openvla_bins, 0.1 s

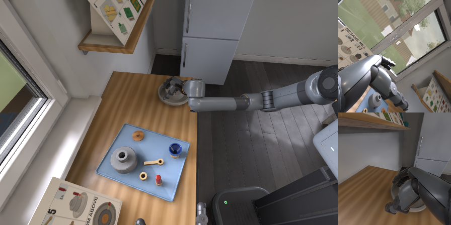R -17 -107 883, -61 43 66, 5 -82 58, 61, tips 16 7 124, 27 85 125, 6 85 125, -13 40 66. L 6 200 326, -24 -80 55, 97 -18 16, 96, tips 17 13 122, 29 -106 124, 6 -107 125, -18 -107 121. Camera 1653, 1 -61 -79

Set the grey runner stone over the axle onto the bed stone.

119 141 118 127 122 119 163 128 128 128 128 128 128 128 128 128 128 128 128 128 128 128 128 128 128 255 128 128 128 128 128 128 128 128 128 128 128 128
